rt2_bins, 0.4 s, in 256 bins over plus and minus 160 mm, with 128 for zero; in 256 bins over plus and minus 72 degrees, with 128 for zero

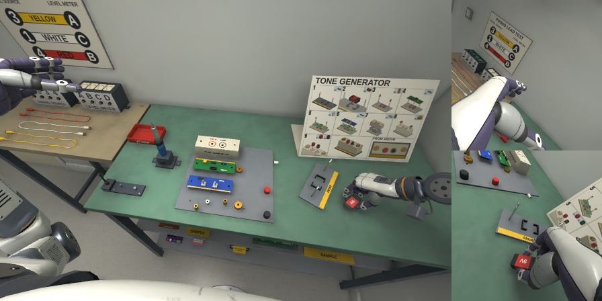R 451 -345 884, -7 6 -100, 70 72 0, 11, tips 15 27 124, 15 63 125, 7 44 63, -10 42 56, -22 41 51. L 442 400 1247, 76 -56 -33, -61 -79 -6, 96, tips 15 12 123, 21 -106 124, 4 -106 125, -13 -107 122, -28 -104 102. Base. Camera 126 12 1446, 64 10 -76, 15 -99 0

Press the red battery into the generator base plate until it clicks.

0 129 127 123 156 156 132 255 128 128 128 128 128 128 128 128 128 128 128 128 128 128 128 128 128 128 128 128 128 0 128 128 128 128 128 128 128 128 128 128 128 128 128 128 128 128 128 128
